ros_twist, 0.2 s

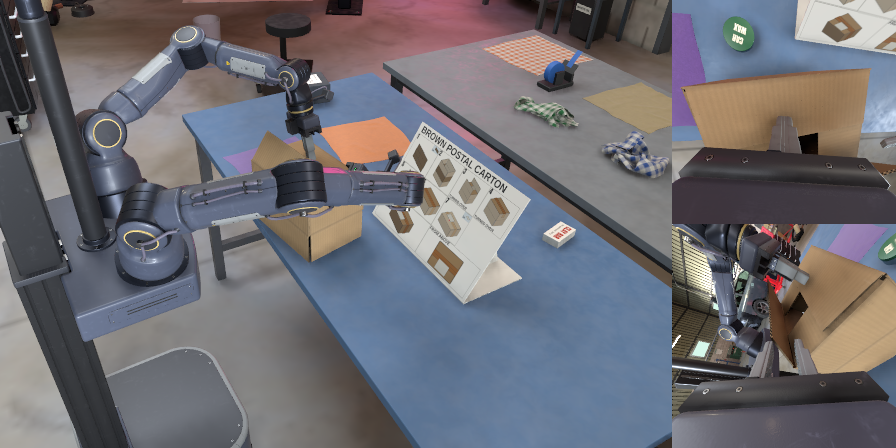R 506 -178 247, -38 88 -28, 56 -2 -83, 30. L 549 -1 211, 8 -22 -97, -5 -98 22, 0. Base. Camera -128 -1262 1083, 41 68 -61, 86 -51 1

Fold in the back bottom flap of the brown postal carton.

right_twist: {linear: {x: 0.011, y: -0.032, z: 0.011}, angular: {x: 0.00, y: -0.02, z: 0.00}}
right_gripper: {position: 0.030}
left_twist: {linear: {x: 0.000, y: 0.000, z: 0.000}, angular: {x: 0.00, y: 0.00, z: 0.00}}
left_gripper: {position: 0.004}
cmd_vel: {linear: {x: 0.000, y: 0.000}, angular: {z: 0.00}}
